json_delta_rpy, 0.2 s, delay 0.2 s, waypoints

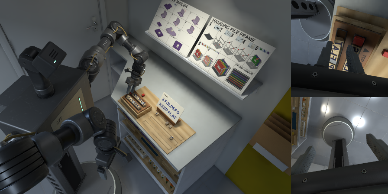R 370 -110 433, 0 0 -100, 0 -100 0, 110. L 173 559 122, -20 -31 -93, 50 78 -37, 31. Camera 597 -426 1223, -20 65 -73, 94 33 3

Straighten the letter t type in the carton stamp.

{"right": {"position": {"x": 0.6, "y": 0.2, "z": 0.5}, "rotation": {"roll": 0.0, "pitch": 0.0, "yaw": -0.6}}, "left": {"position": {"x": -1.5, "y": -1.8, "z": -1.9}, "rotation": {"roll": -0.2, "pitch": 0.0, "yaw": 0.1}}}
